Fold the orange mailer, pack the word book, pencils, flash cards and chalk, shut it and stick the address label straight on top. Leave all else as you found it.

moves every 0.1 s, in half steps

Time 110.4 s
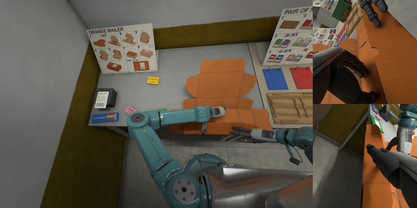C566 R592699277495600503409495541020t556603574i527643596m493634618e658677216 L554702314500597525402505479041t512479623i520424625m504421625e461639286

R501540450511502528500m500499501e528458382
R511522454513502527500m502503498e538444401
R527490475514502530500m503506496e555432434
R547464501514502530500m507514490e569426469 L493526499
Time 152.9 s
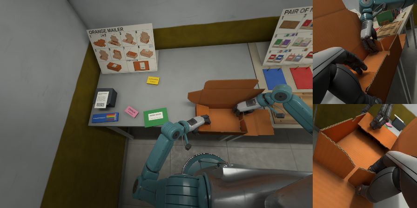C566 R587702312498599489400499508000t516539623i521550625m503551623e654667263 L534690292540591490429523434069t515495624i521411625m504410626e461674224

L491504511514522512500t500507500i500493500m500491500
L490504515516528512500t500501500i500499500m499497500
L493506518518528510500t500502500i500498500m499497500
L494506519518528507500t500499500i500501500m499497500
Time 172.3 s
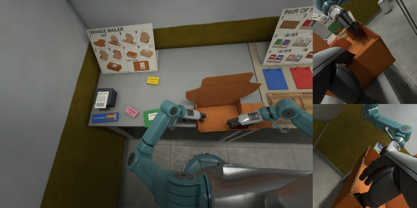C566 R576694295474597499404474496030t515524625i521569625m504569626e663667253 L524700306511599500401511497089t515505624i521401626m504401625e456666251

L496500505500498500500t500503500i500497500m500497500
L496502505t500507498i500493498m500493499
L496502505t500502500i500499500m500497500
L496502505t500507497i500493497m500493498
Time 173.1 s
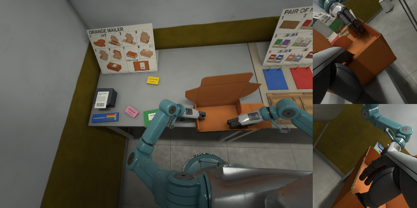C566 R576694295474597499404474496030t515524625i521569625m504569626e663667253 L523700307510599501401511496096t515516621i521390623m504390623e456666251

Lt501516490i500482484m500483488
L499500502t503514489i500488490m500488491
Lt501509491i500495496m500492493
Lt499504495i500499500
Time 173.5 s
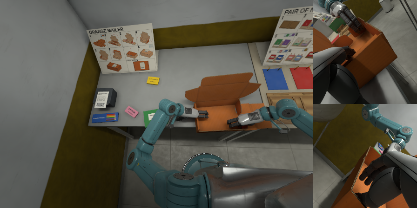C566 R576694295474597499404474496030t515524625i521569625m504569626e663667253 L522700308511599500401511496096t517535608i521370607m504371610e456666252

hold
hold
L490500502
L479500506500502500500
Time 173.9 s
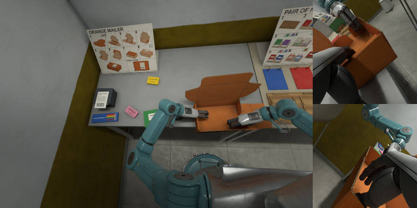C566 R576694295474597499404474496030t515524625i521569625m504569626e663667253 L522700308511599500401511496096t515536607i521370607m504370608e456666251

L482504506
L492512503
L500516500
L501516498
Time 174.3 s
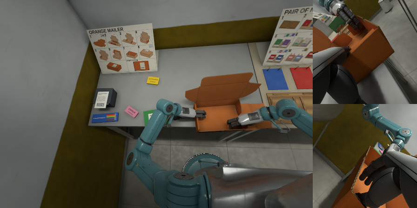C566 R576694295474597499404474496030t515524625i521569625m504569626e663667253 L519702309511599500401511497096t515536607i521370607m504370608e455665251

L500516500
L498520499
Li500502501
L496516499i500503502
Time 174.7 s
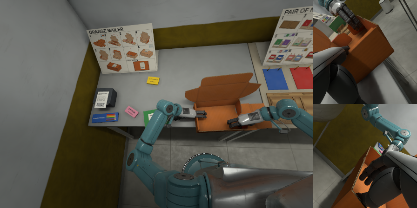C566 R576694295474597499404474496030t515524625i521569625m504569626e663667253 L520703309512599501401512496096t515536607i521368605m504370608e455666251

L496516499
Li500503503
Li500504503
Rt500501499 Li500504504
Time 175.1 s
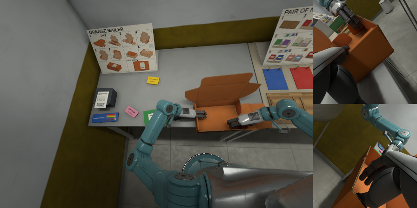C566 R576694295474597499404474496030t515524625i521569625m504569626e663667253 L520703309512599501401512496096t515536607i521369605m504370608e456666251

hold
L496516499i500504504
L496522499
Rt500499500 L496526499i500505503
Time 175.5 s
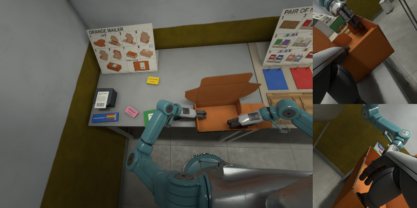C566 R576694295474597499404474496029t515525624i521569625m504569626e663667253 L520703309513599501401513497096t515536607i521369607m504370608e456666251

L494530498
L493534499
hold
Rt501499501 Li500504504
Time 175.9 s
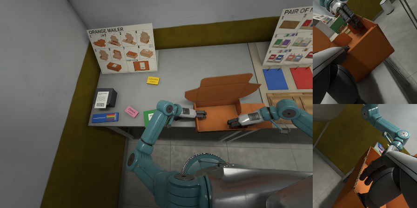C566 R576694295474597499404474496029t515525624i521569625m504569626e663667253 L521704309514599501401514497096t515536607i521370606m504370608e456666250

hold
hold
hold
hold
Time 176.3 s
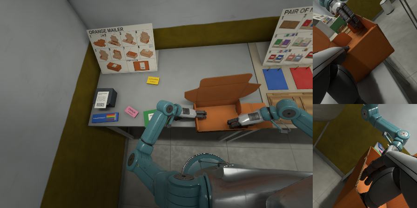C566 R576694295474597499404474496030t516524625i521569625m504569626e663667253 L521704309514599501401514497096t515536607i521370607m504370608e456666250

hold
Rt500501500 Li501505504
L491530498
hold
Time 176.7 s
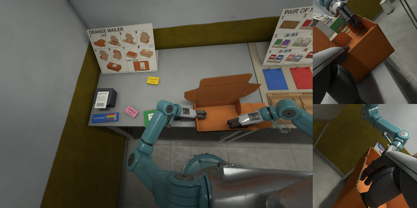C566 R576693295474597499404474496029t516525625i521569625m504569626e663667253 L521704309514599501401514496096t515536607i522370607m504370608e456666251

Rt499500499 L491524498i500505504
R497502500 L491516498
R495502493500504500500 L491508498i499505503
R493500483500508500500 L491502498
